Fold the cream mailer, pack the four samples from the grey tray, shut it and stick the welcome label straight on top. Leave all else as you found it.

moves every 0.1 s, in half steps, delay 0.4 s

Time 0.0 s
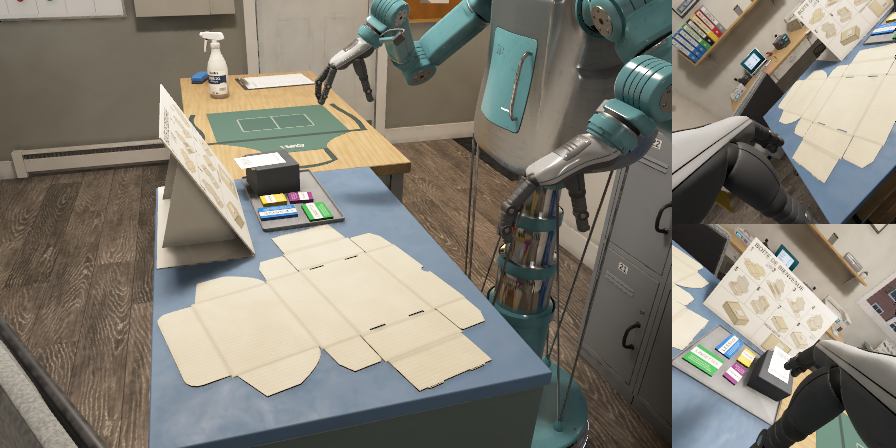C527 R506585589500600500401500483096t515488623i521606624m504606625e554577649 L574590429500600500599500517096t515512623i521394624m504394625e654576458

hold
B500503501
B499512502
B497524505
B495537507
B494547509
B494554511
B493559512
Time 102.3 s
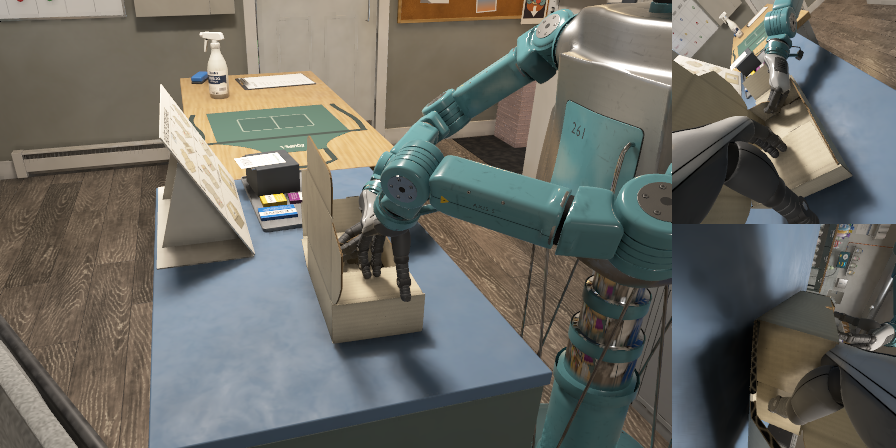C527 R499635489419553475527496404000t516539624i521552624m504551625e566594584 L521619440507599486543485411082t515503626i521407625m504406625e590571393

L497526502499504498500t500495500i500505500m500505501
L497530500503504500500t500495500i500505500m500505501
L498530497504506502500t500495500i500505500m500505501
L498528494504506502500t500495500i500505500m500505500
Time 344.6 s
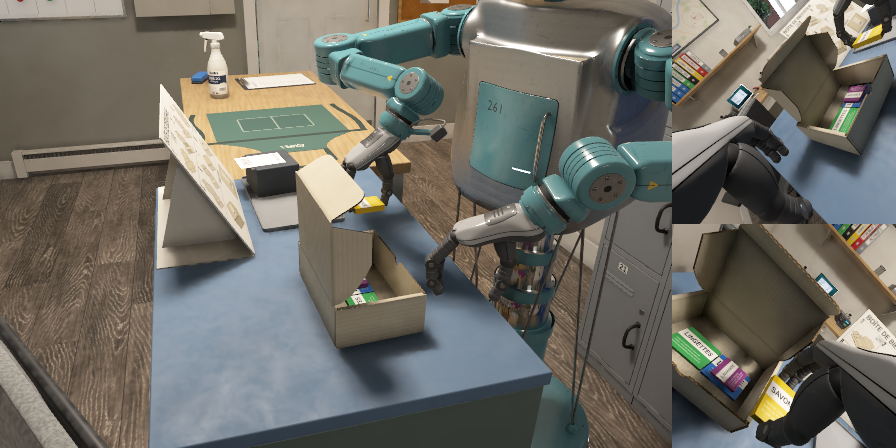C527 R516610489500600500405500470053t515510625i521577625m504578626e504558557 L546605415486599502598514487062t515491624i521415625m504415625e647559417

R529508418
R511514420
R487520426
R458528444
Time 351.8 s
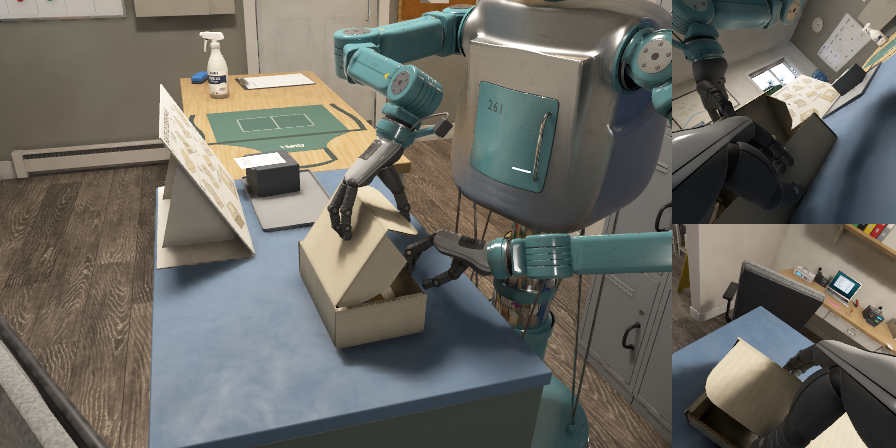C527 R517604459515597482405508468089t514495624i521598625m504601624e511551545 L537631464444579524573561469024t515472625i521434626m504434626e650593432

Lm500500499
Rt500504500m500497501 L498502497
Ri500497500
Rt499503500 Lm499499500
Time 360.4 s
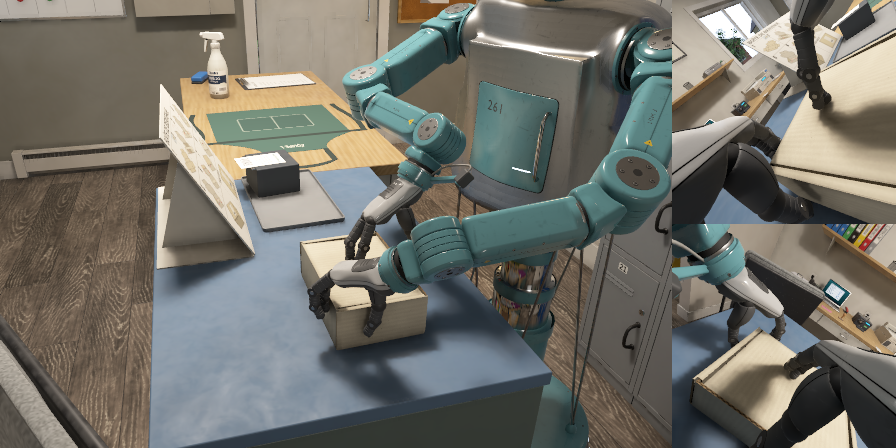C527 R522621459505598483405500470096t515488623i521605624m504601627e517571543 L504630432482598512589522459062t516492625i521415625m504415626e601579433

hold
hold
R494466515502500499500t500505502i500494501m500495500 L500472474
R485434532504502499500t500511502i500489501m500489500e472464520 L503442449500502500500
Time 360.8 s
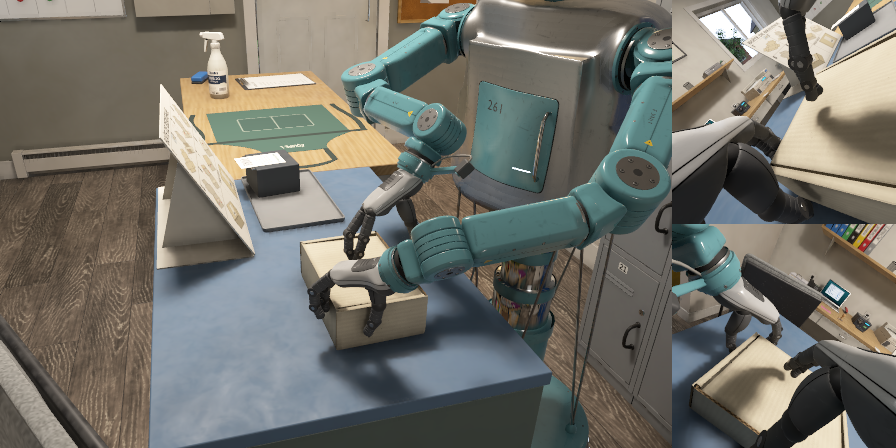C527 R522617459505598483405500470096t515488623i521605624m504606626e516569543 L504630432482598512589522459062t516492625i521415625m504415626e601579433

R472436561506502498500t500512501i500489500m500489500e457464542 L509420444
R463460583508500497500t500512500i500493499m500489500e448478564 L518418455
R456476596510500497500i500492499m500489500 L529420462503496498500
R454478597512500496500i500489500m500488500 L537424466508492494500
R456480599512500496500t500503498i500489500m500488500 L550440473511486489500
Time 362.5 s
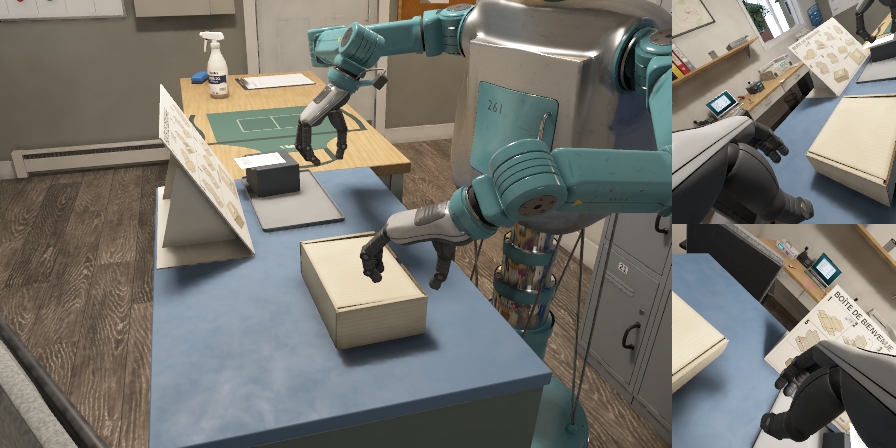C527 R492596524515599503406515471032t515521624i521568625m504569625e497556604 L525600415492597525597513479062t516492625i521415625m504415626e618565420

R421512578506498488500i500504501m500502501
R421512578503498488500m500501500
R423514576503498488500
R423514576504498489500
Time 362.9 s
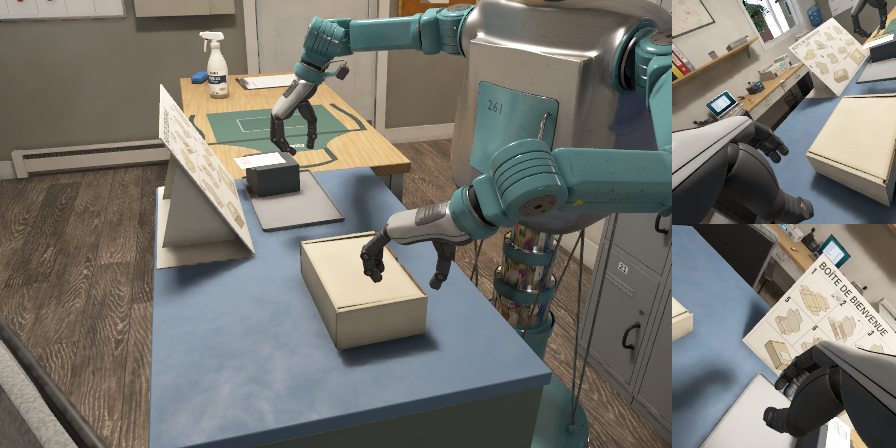C527 R477598541523597508408524470026t516526624i521566625m504568625e500554618 L525600415492597525597513479062t516492625i521415625m504415626e618565420

R423514576506498488500e501490504
R421514578506498488500e497494492
R421512578504496489500e491496482
R423514576504496489500
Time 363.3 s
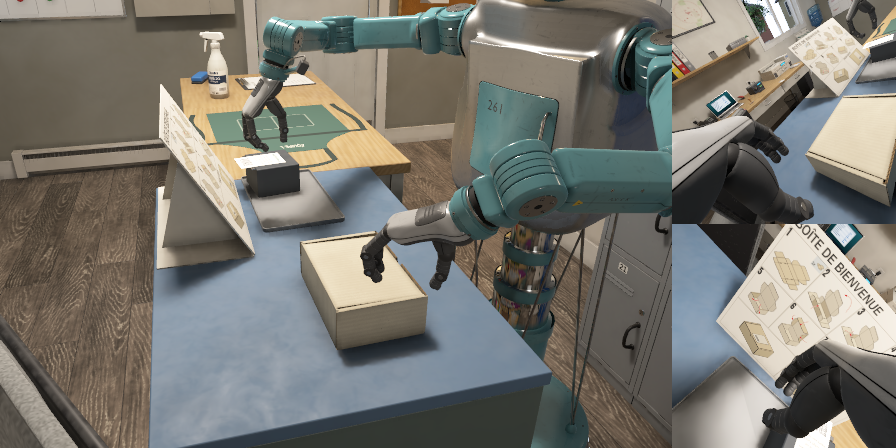C527 R462601557532594511411534469030t515524624i521569625m504569625e503554624 L525600415492597525597513479062t516492625i521415625m504415626e617565420

R426512571505498491500
R454506544505500493500
R482502516
hold
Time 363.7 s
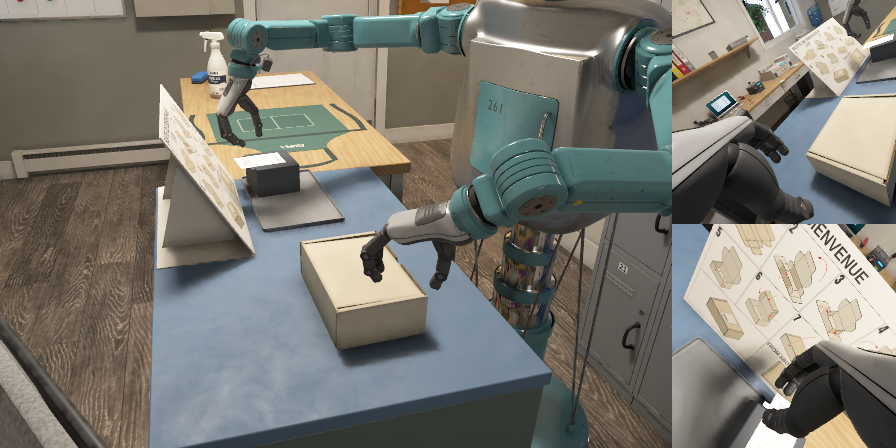C527 R448603571540591514415542469030t515524624i521569625m504569625e502553622 L525600415492597525597513479062t516492625i521415625m504415626e617564420

hold
hold
R506520501498496504500
R510538500496494508500
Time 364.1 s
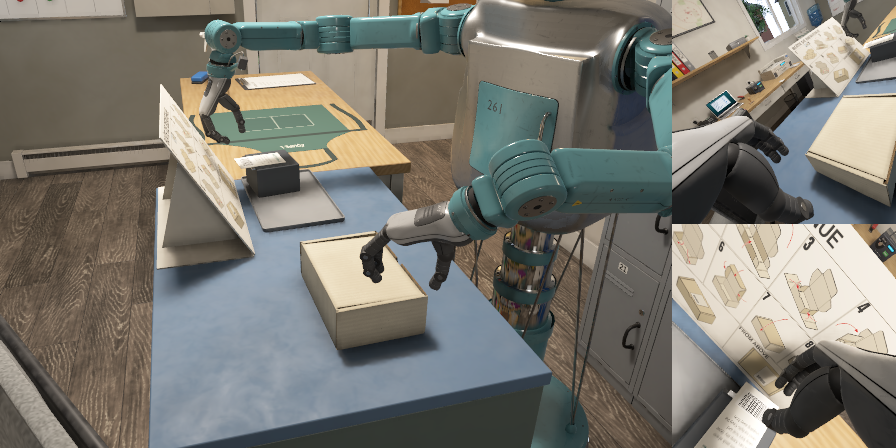C527 R438604581545588516418548469030t515524624i521569625m504569625e499553615 L525600415493597525597513479062t516492625i521415625m504415626e617565420

R511548501496496508500
R511548501496496508500
R510548503
R508546501
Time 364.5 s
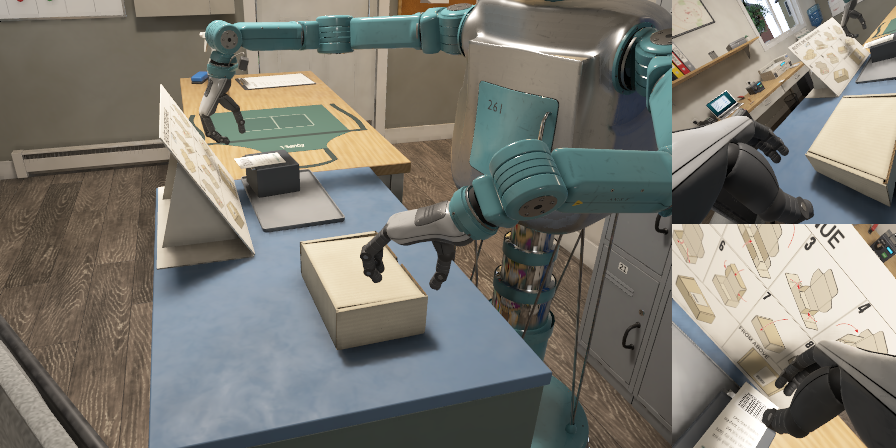C527 R438606581543589517417546468030t515524624i521569625m504569625e500553617 L525600415492597525597513479062t516492625i521415625m504415626e617565420

R504538502
R504528502502500496500
R504516502504500492500
R504508502506500488500
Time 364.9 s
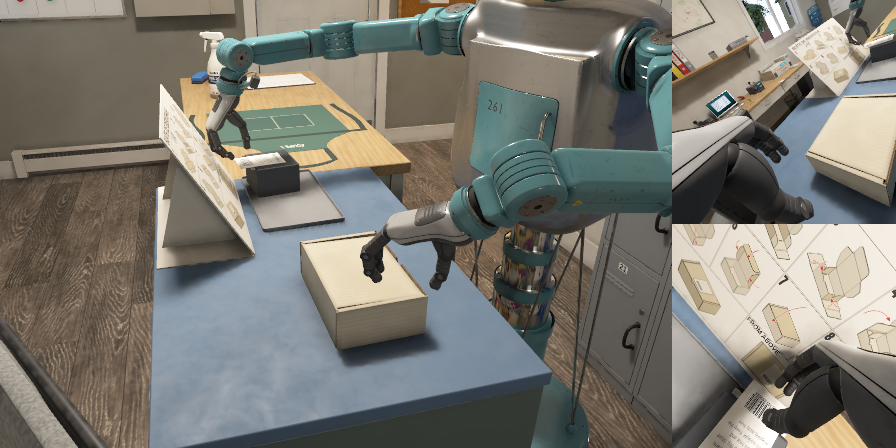C527 R440617581538591516416541465030t515524624i521569625m504569625e503558622 L525600415492597525597513479062t516492625i521415625m504415626e617565420

R504504502508500484500
R504504502508500481500
R503502500504500486500
hold
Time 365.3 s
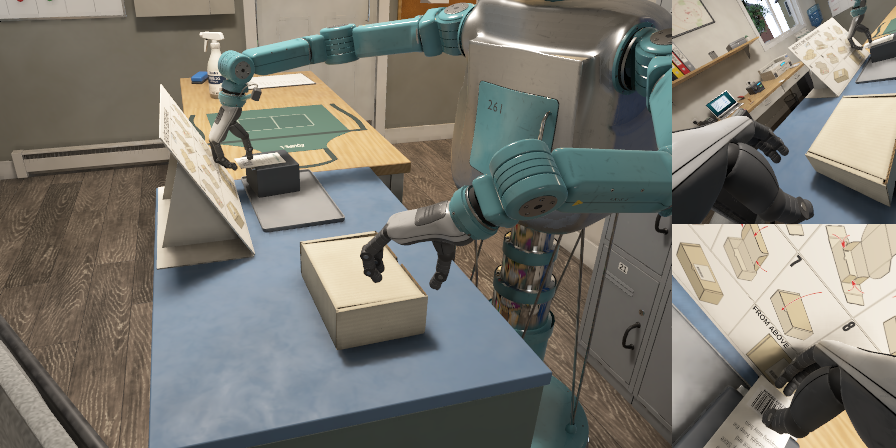C527 R441622582541589517417545466030t515524624i521569625m504569625e502560619 L525600415492597525597513479062t516492625i521415625m504415626e617565420

hold
hold
R500500500503500498500t500505500i500495500m500495500
R499500498505500493500
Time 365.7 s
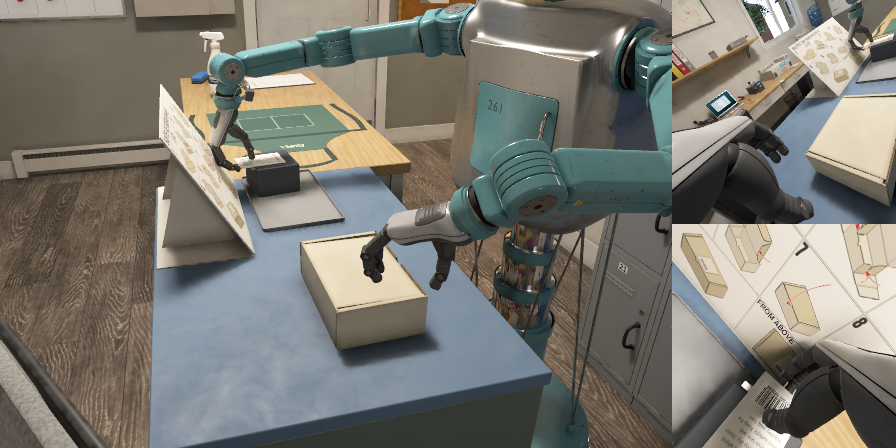C527 R442622582550584520422554468030t515524624i521569625m504569625e500560614 L525600415493597525597513479062t516492625i521415625m504415626e617565420

R498500497504500492500t500505500i500495500m500494500
R497500500503500490500t500505500i500495500m500494500
R496500501503500490500i500495500m500494500
R496498498505500491500t499504500i500494500m500494500
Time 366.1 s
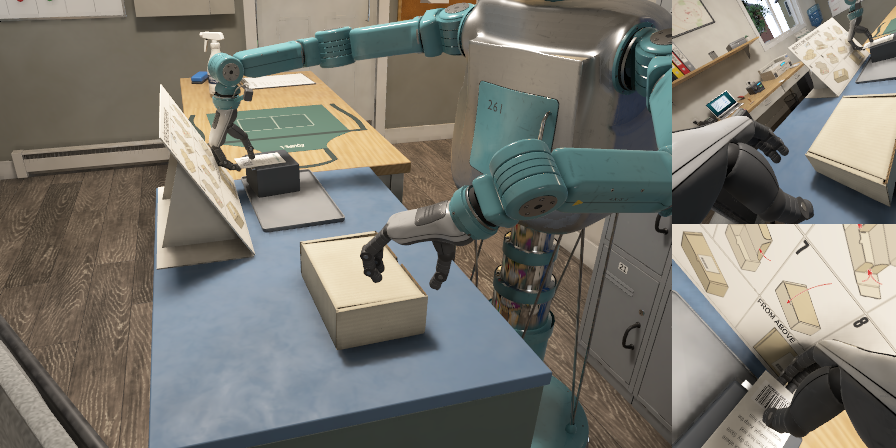C527 R443622582551583522423556468025t516527624i521567625m504567626e500560613 L525600415492597525597513479062t516492625i521415625m504415626e617565420

R495498497505498491500t499504500i500494500m500494500
R496498498504498492500t500505500i500494500m500494500
R499496498502500496500t500505500i500494500m500494500
R500494500t500505500i500494500
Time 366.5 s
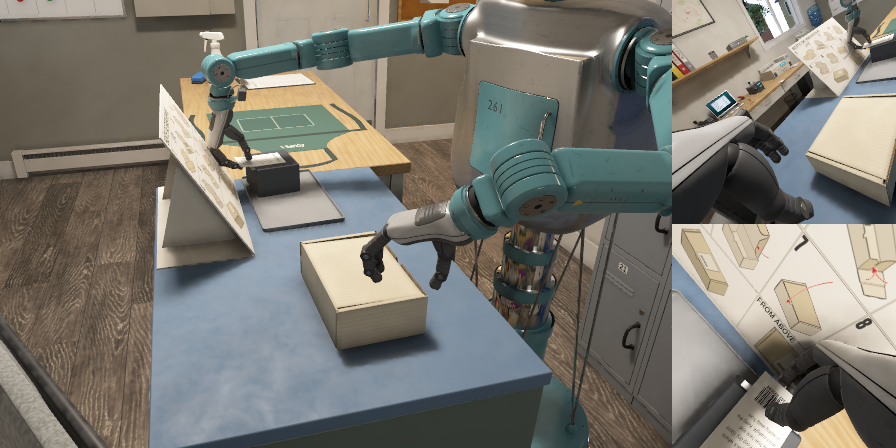C527 R442622582557579523427562470013t516532624i521560626m504559626e498560606 L525600415493597525597513479062t516492625i521415625m504415626e617565420

R500492500
R498492501t501507497i500495497m500497498
R498492501t501514494i499492496m501495497
R500488500t502520491i499489494m501494496
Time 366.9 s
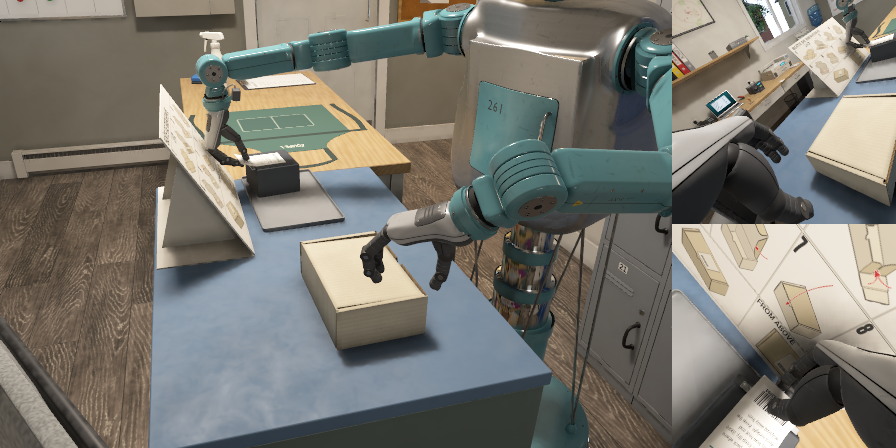C527 R442621582560576525430565471001t515537625i521553626m504552626e496559598 L525600415493597525597513479062t516492625i521415625m504415626e617565420

R504476502t502518493
R508462504m500494497
R515446506500500497500i499490496
R522436508502500496500
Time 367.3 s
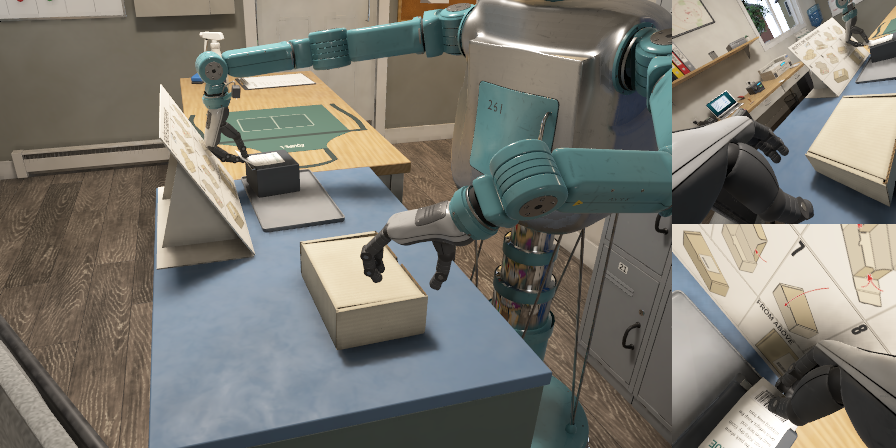C527 R442619582560576525430565471000t515540624i521550625m505550625e496558599 L525600415493597525597513479062t516492625i521415625m504415626e617565420

R526430510502500496500
R528428513502500493500e509468537
R527428512
R522432508502500496500
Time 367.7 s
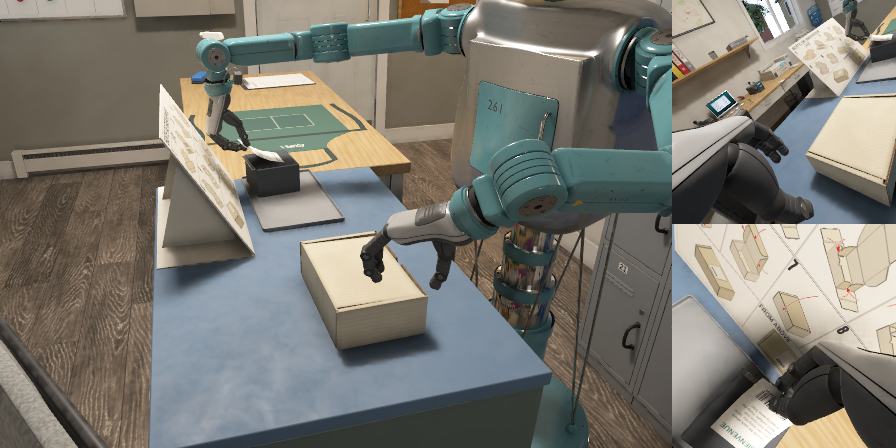C527 R444611583561575526431566471000t516540624i522550625m504551625e497556604 L525600415492597525597513479062t516492625i521415625m504415626e617565420

R512456506502500496500
hold
hold
hold
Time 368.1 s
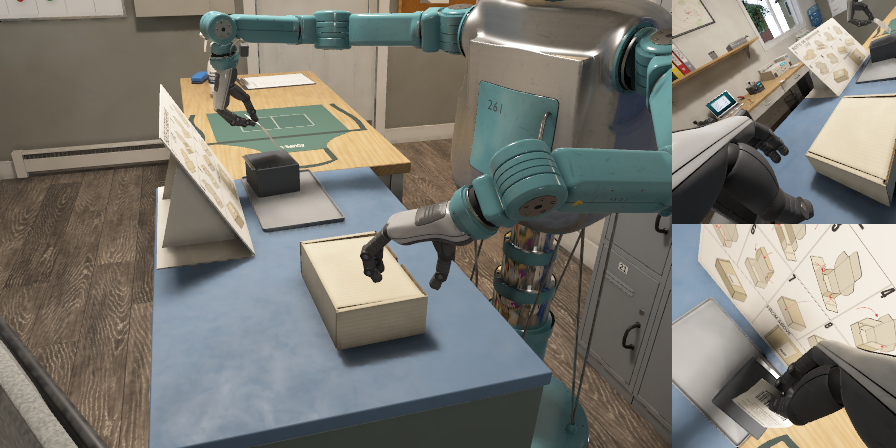C527 R450594585563573527433568472000t516540624i522550625m504550625e498549613 L525600415492597525597513479062t516492625i521415625m504415626e617565420

hold
R518500465502476499500 L491504515496514501500t500495500i500506501m500506500
R535500429503454498500 L481508528491528502500t500490500i500512501m500511500
R545500411505442496500 L476510534491536502500t500489500i500512501m500512500
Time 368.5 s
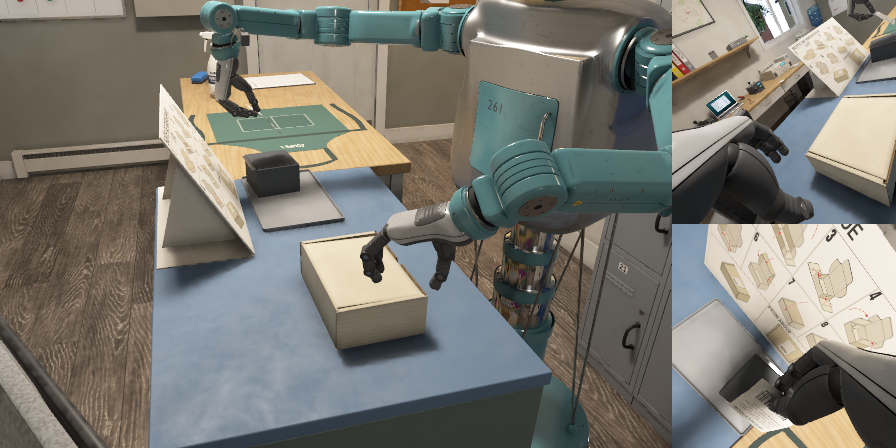C527 R450592586564572527434570472000t516540624i522550625m504550625e498548613 L525600415493597525597513479062t516492625i521415625m504415626e617565420

R546500413506442495500 L478510533491536502500t499490500i500507500
R547500414506440495500e491498453 L479510535490536503500t499492500i500505500m500506500
R547500414503440495500e492488451 L479510535490536503500t500497500
R545500416503442495500e493484447 L479510535488536501500i500503499m500501499
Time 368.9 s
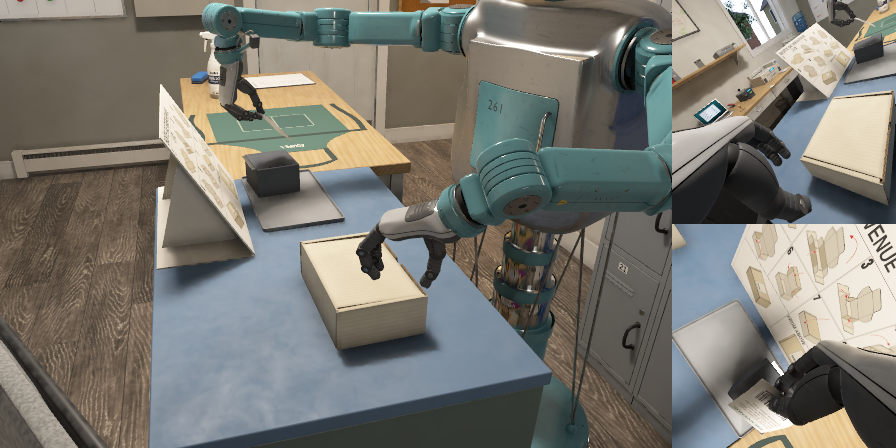C527 R456592575555570544444571458000t516540624i522550625m504550625e497549609 L522602419495598521592512463044t516484625i521425626m504425626e612565423

R545500416503442495500e495482443 L477510536488536501500t500498500m500501500
R547500417505442496500e497482438 L477510536490534503500
R549500417503442498500e500488442 L479510535491534502500
R549502417502442499500e503496442 L479510535488536501500
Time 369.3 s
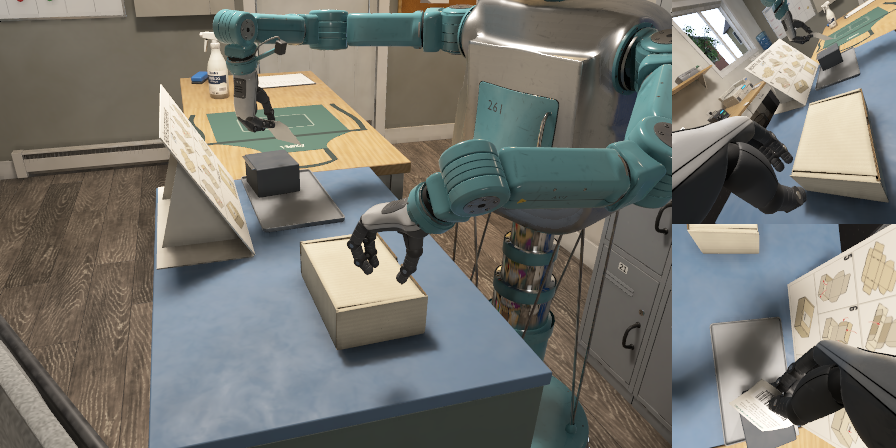C527 R464592560537567565465574443000t516540624i522550625m504550625e496548601 L518604425498599516581511443033t515478625i521430626m504430626e604565426

R549504420502442499500e505500442 L479512535488536501500
R548504422499442498500e507500441 L477510536490536503500
R548504422499442498500e510500441 L479510532491532502500
R548504422500444500500e513498439 L488504520493520501500
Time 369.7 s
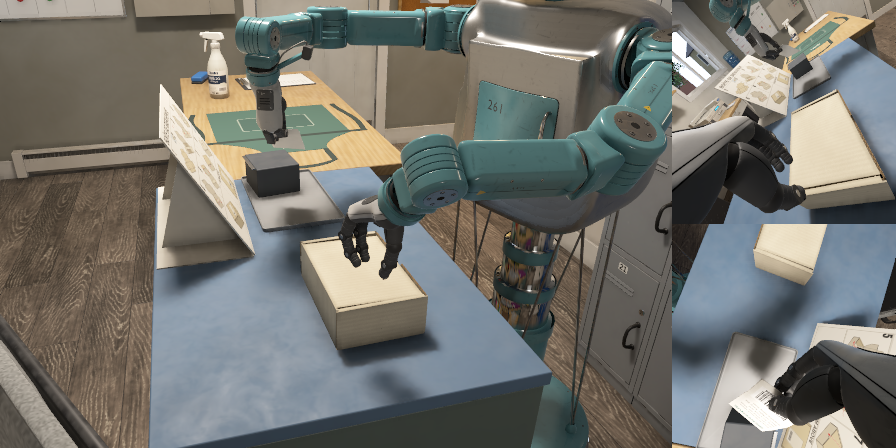C527 R473592541504564577496577436000t516540624i522550625m504550625e495545586 L513606433500600508561507421030t515476625i521431625m504431626e591562433

R549504423500444500500 L496502508497508500500
R549504423499442498500 L500500500
R547506424499442498500
R546506426499442498500
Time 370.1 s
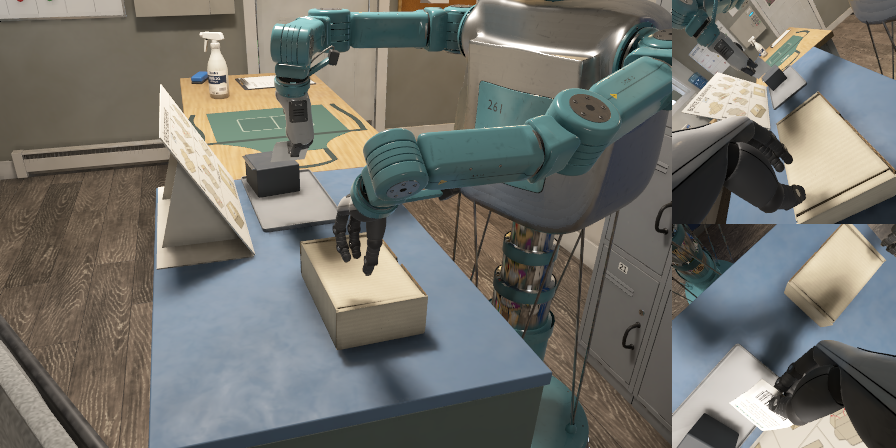C527 R481593527476564573520577439000t516540624i522550625m504550625e496545576 L509608439499600502544502410030t515476625i521431625m504431626e583559440

R546506426499442498500
R546506426499442498500
R544508427498442497500
R544508427499442496500e528496455
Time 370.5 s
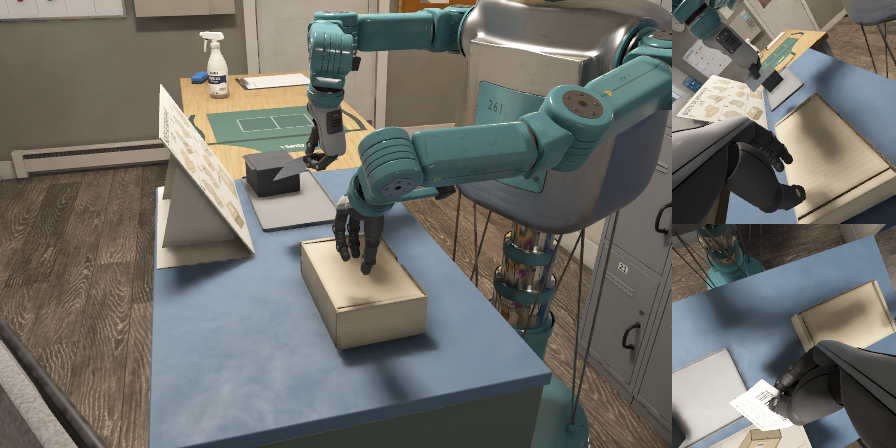C527 R491594508446565554546576455000t516540624i522550625m504550625e501545561 L509608440499600502542502409030t515476625i521431625m504431626e581558442

R543508428499444496500
R541508427498444497500
R541510427498444497500
R539508431499446496500
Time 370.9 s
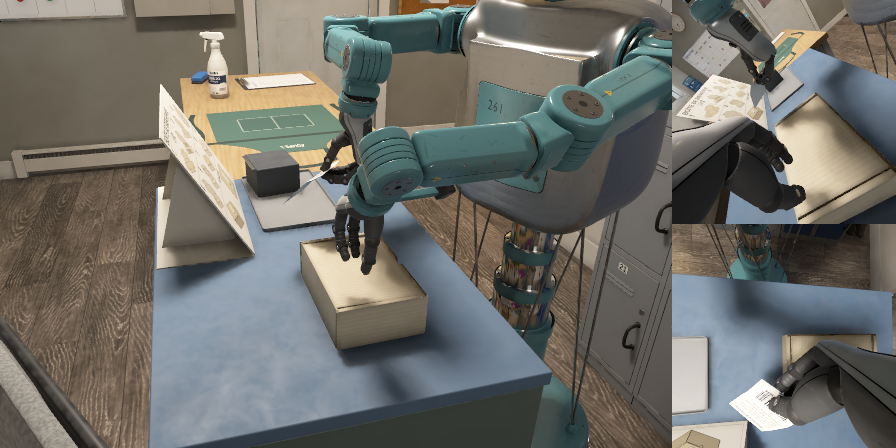C527 R499595492430566527562575477000t516540624i522550625m504550625e507545550 L509608440499600502542502409030t515476625i521431625m504431626e581559442

R534506437499450496500
R529506446498458497500
R522506460499466498500
R513504477499480498500
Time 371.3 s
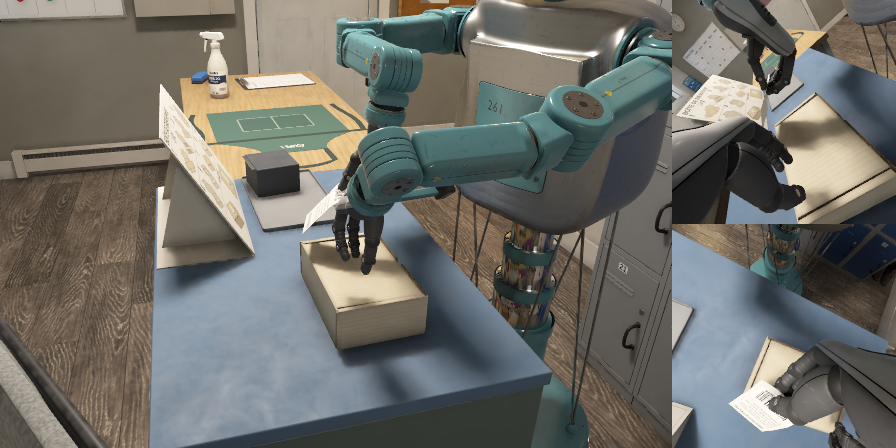C527 R507597478427568502568573500000t516540624i522550625m504550625e512546543 L509608440499600502542502409030t515476625i521431625m504431626e581559442

hold
hold
hold
hold
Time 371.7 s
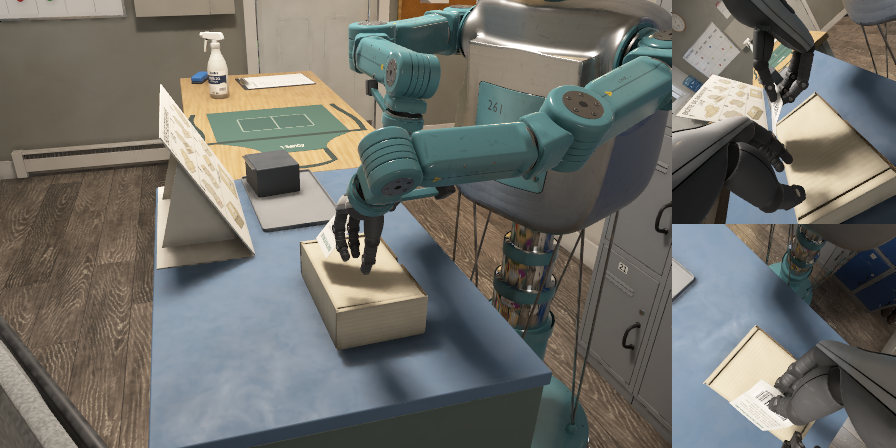C527 R512598467431570481567572518000t516540624i522550625m504550625e518547537 L509608439499600502542502409030t515476625i521431625m504431626e581559442

R498518507500498500500
R496536514500496500500
R496542511
R501534504
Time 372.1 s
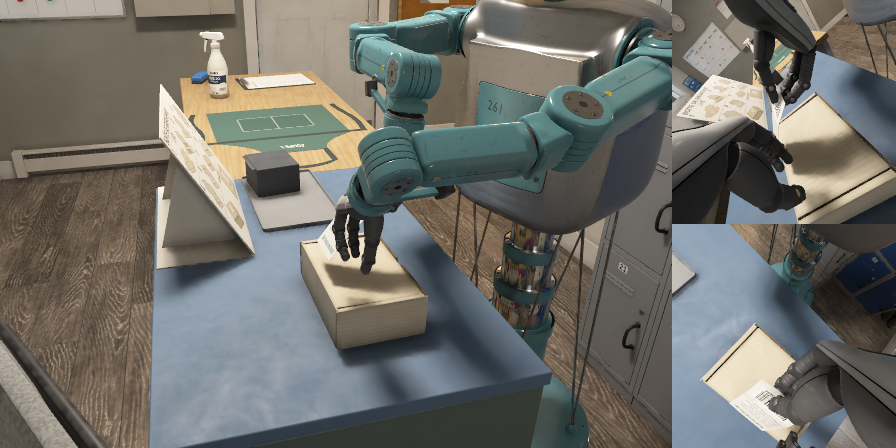C527 R513598466431570480567572519000t516540624i522550625m504550625e518547536 L509608440499600502542502409030t515476625i521431625m504431626e581559442

R510528503e502508499
R517524505 L499500506
R518524506t502518493 L487506538
R518526506501500502500 L476512573
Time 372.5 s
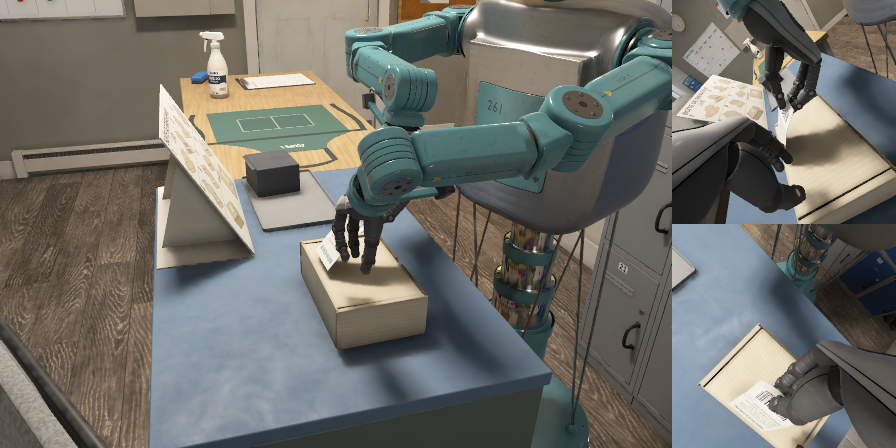C527 R512605468432570479567572520000t516540624i522550625m504550625e517550538 L509608440499600502542502409030t515476625i521431625m504431626e581559442

R515528506500500503500 L471520589
R514528504497500505500e500522503 L473526585
R514530504496500508500e502532503 L479536570e491520517
R512530503497500510500e506530501 L484540551
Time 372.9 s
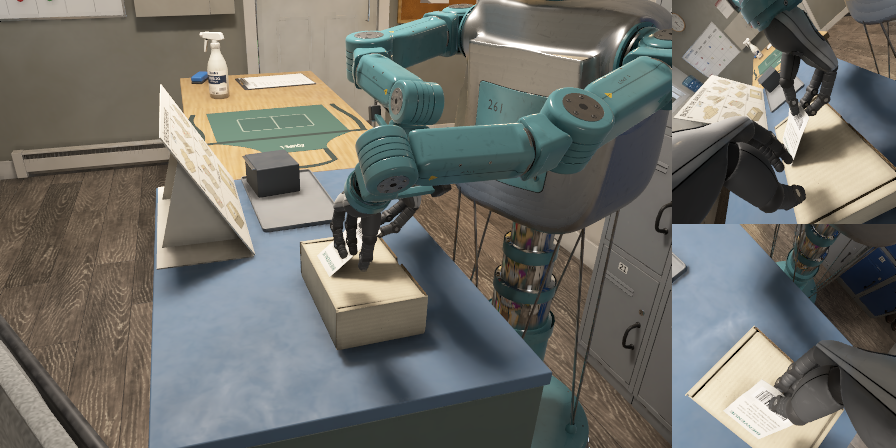C527 R515610469431570479567572520000t516540624i522550625m504550625e517552538 L508609444499600502542502409030t515476625i521431625m504431626e581559442

R510530503499500508500e507524499 L491540527
R508528501499500506500e507522499 L496536514
R506518501e504518502 L498530504
R503508500498500501500 L500524503
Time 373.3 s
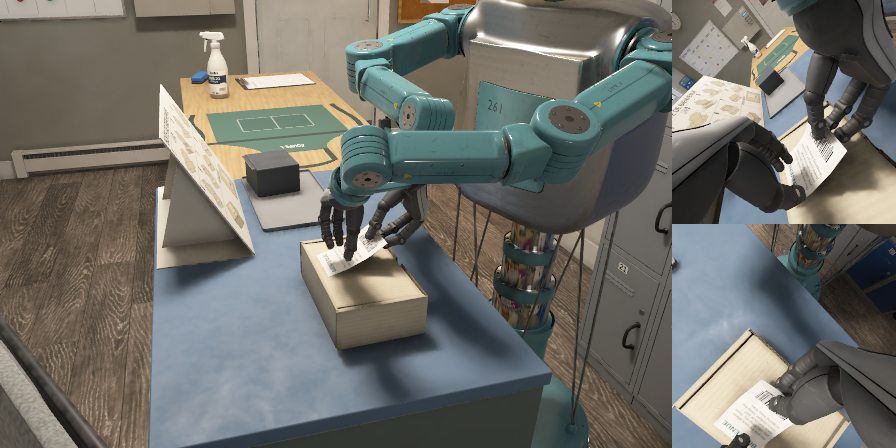C527 R518616470428566478563575519000t516540624i522550625m504551625e517557539 L503615460500600501542501409030t515476625i521431625m504431626e580565446

L500516500
L502514499
R500500500
Lt500499499
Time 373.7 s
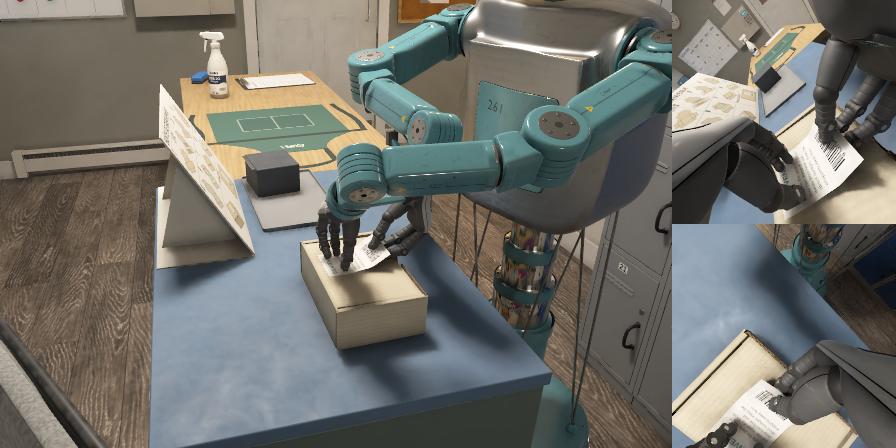C527 R519620470426563478560578518000t516540624i522550625m504551625e518562538 L502621463499600502542502409030t515476625i521431625m504431626e579567449

hold
R500498500t501509497i499495498m500497498
R500496500t500499500i500499500m500499500 Lt499498500
R500494500i500501500m500501500 Lt500497500m500501500
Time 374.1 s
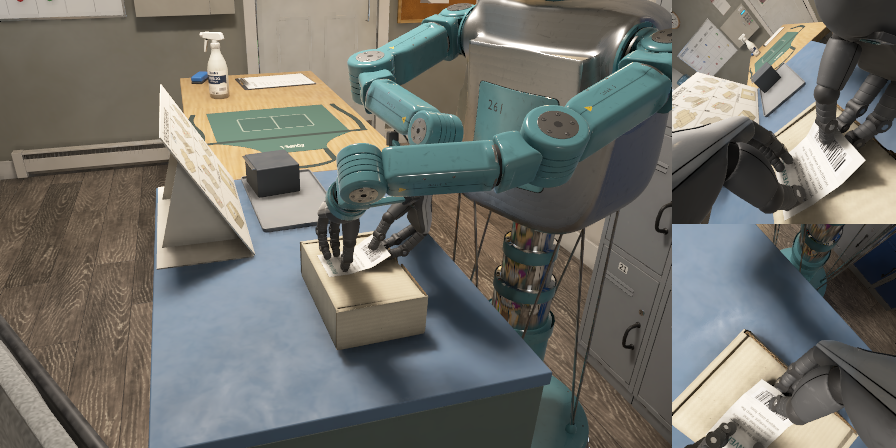C527 R519621470426563477560578518000t516540624i522550625m504551625e518562539 L502621463499600501542501409031t515477625i521431625m504431626e578567449

R500492500t500499500i500502500m500502500 Lt500493499i500503499m500502499
R500492500t500499500i500503500m500502500 Lt500491498i500505499m500503499
R500490500t500498500i500503500m500503500 Lt500492499i500504500
R504490502t500491500i501514501m500511500 Li500501500m500501500
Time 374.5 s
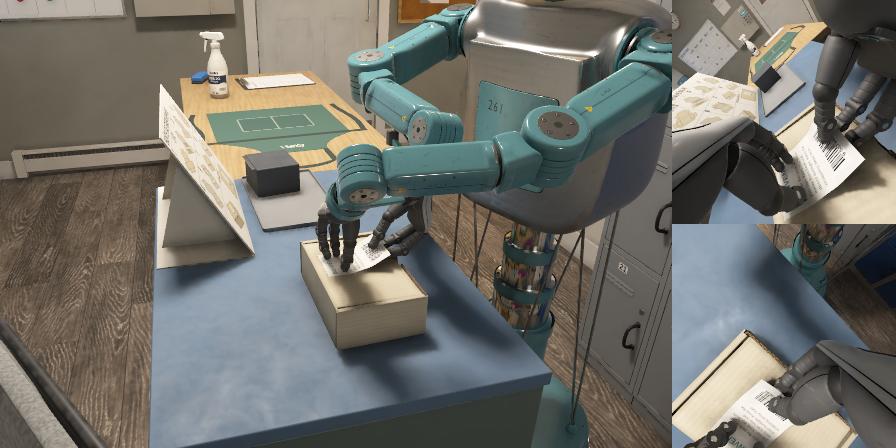C527 R519620470426563477560578518000t516538624i522550625m504551625e518562539 L502621464499600501542502409031t515477624i521431625m504431625e578568449

R510492503t500490500i500516500m500512500 Lt500498500m500499500
R517494505t500493500i500515499 Lt499500501m500498501
R522496505i499510498m500505499 Lt498503501i500498501
R528498506i499502500 Lt498504501
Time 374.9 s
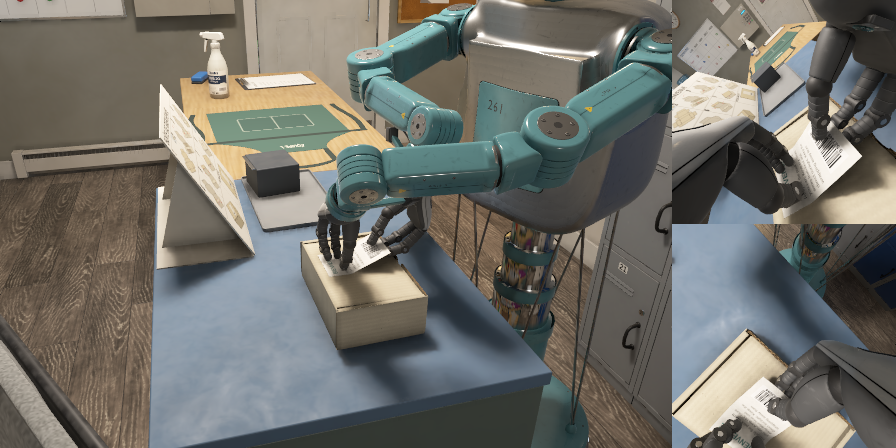C527 R519618470426563477560578518003t515536624i522554625m504555626e518561539 L502622463499600501542501409022t516471623i521435624m504434624e578568449

R532498508i499497501 Lt497505501i500498501m500498501
R536498510i500495501 Lt497505501
R539496510 Li500497500
R534490517502502493500i500498500m500500499
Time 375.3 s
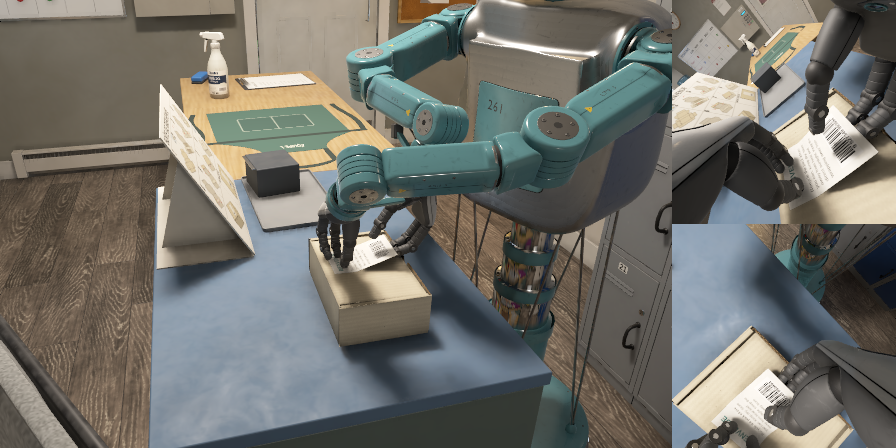C527 R522617471425562477560578518026t515528624i522571624m504567626e518561539 L502622464499600502542502409020t518469623i521434625m504433624e578568449

R518478529505510483500m500499500
R498472540504516476500 Lt497504501
R489472541505518473500
R491472543505518473500m500499500 Lm500499500
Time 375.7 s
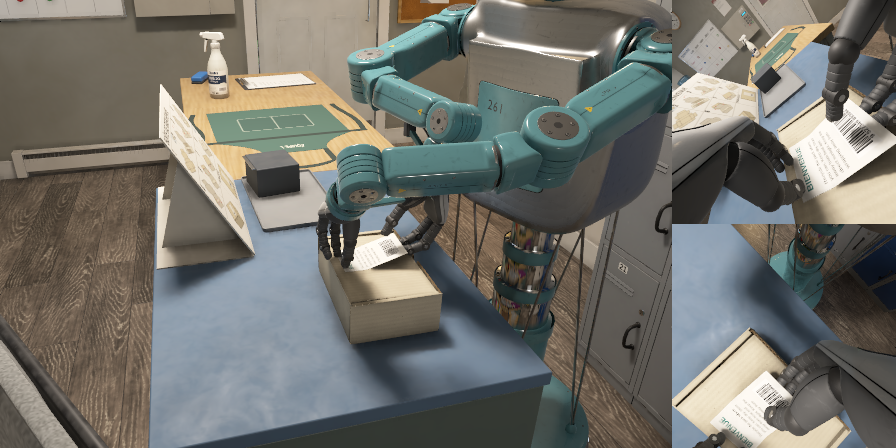C527 R528617473425563477560578518024t515528624i521566625m504568625e518561538 L502621464499600502542502409023t519470623i521433625m504432625e578568449

R492470542506518475500
R491472543506518475500
R489472541506518475500 Lt497505501
R492478532505514481500
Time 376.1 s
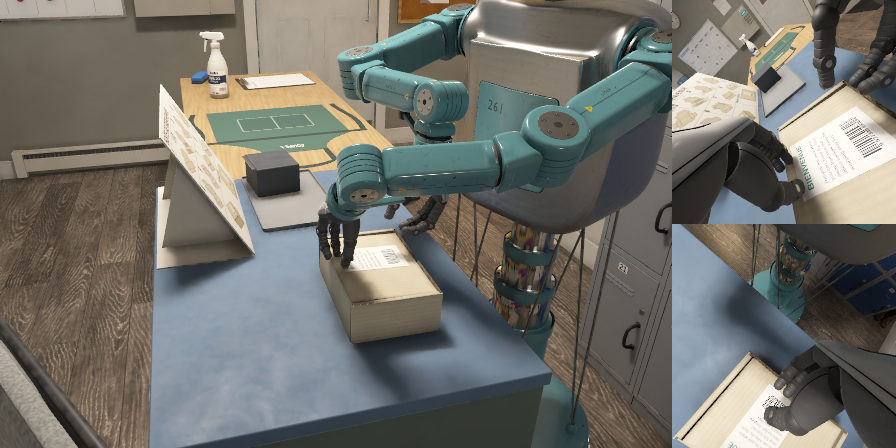C527 R529612482435575487574567513024t515528624i521566625m504567625e514561543 L502621464499600502542502409024t518470623i521432625m504432625e578568449

R495490517503508490500
hold
hold
Lt497504501
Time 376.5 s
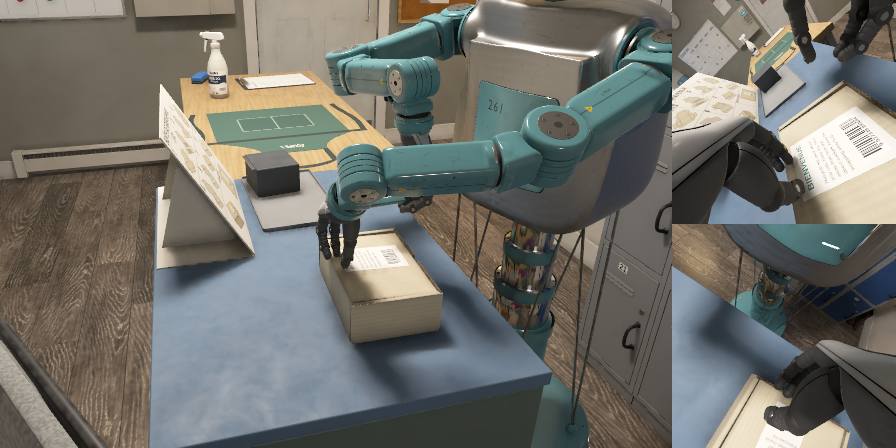C527 R528606491448585497585552505023t515528624i521566625m504566625e508561551 L502621464499600502542502409025t518471623i521432625m504431625e578568449

hold
R499500498
R498500497
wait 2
R499502498
hold
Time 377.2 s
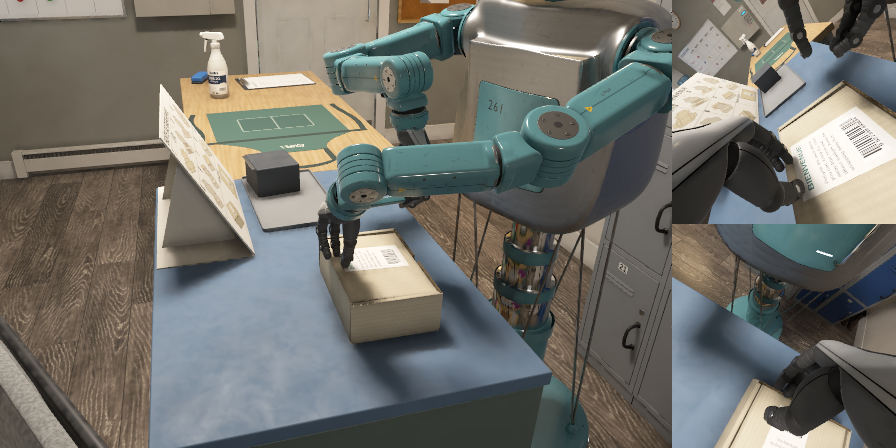C527 R528605492450587498586550503023t515528624i521566625m504566625e507561553 L502621464499600502542502409025t518471623i521432625m504431625e578568449

hold
L502500496
L502488496
L499480496
L504476502t499502500
L528486519500506500500
L549500530500512500500
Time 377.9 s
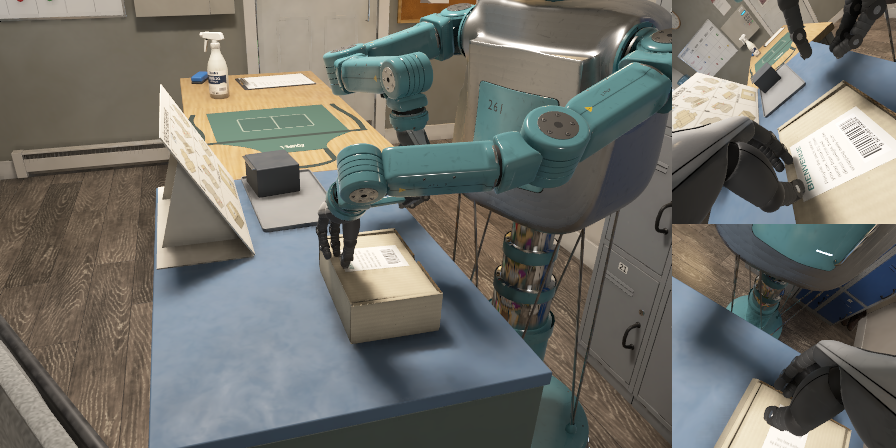C527 R528605492450587498586550503023t515528624i521566625m504566625e507561553 L502621464500600501542501409027t516473624i521432625m504431625e579568448

L541516523500510500500
L517524509
L502524503
L500520500
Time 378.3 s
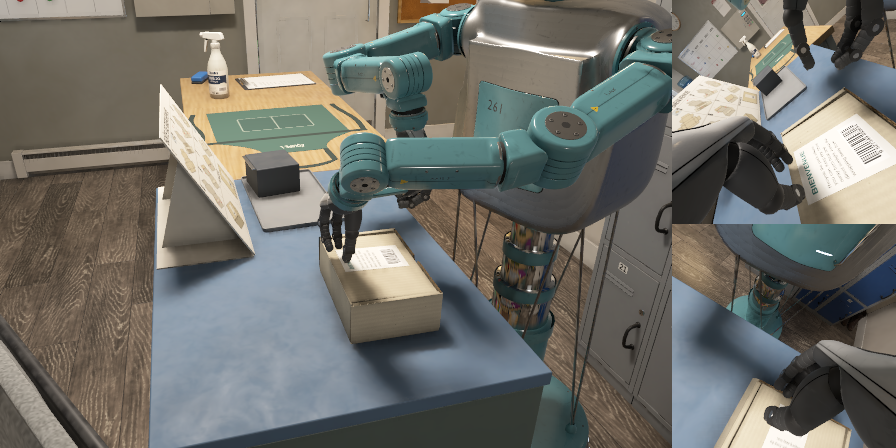C527 R527605492450587498586550503023t515528624i521566625m504566625e507561553 L505618466499600501540501408029t515475624i521431625m504431625e584569443

L502512499
L502510499
L500502500
L502492499t500500501
